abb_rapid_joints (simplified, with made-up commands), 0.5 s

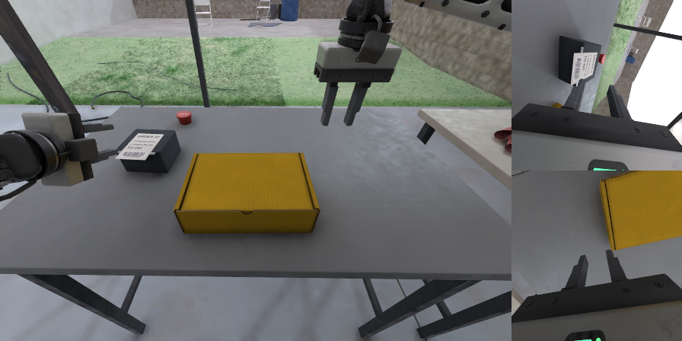R joints 110 34 -91 85 -74 101 53, 477 -156 198, 0 0 -100, 0 100 0, 34. L joints 110 88 -114 136 -152 47 -19, 475 305 150, 90 -6 -42, 42 -3 91, 41. Torso joints 323. Base. Head 0 42. Camera 124 0 383, 74 0 -67, 0 -100 0
T_ROB_R: MoveAbsJ [109.9,33.7,-90.7,85.5,-74.0,101.3,53.2], v10, fine, tool0;
T_ROB_R: g_MoveTo 34.3;
T_ROB_L: MoveAbsJ [109.6,87.9,-114.2,136.1,-151.9,47.4,-19.2], v10, fine, tool0;
T_ROB_L: g_MoveTo 40.8;
Set_torso [322.8];
Set_base [0.0,0.0,0.0];
Set_head [-0.1,42.1];

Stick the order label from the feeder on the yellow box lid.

T_ROB_R: MoveAbsJ [110.7,33.2,-90.2,84.5,-73.5,102.4,53.0], v80, fine, tool0;
T_ROB_L: MoveAbsJ [112.9,88.0,-115.3,136.2,-149.1,48.1,-21.0], v60, fine, tool0;
Set_torso [282.8];
Set_base [0.2,-0.1,0.0];
